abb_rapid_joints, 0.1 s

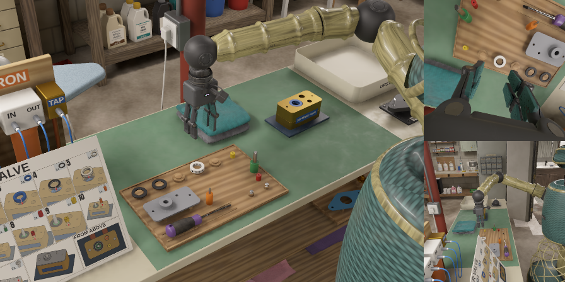R joints 110 24 77 97 108 84 -108, 727 35 158, 0 -1 -100, 3 100 -1, 52. Torso joints 521. Base. Camera -243 816 1043, 61 -52 -60, -63 -77 3
MoveAbsJ [110.1,24.1,77.4,97.2,107.7,84.3,-108.3], vmax, fine, tool0;
g_MoveTo 51.5;
Set_torso [521.0];
Set_base [0.0,0.0,0.0];

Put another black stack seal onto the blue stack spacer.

MoveAbsJ [109.1,17.6,78.0,93.1,108.0,83.3,-105.9], vmax, fine, tool0;
Set_base [-0.1,0.0,0.0];
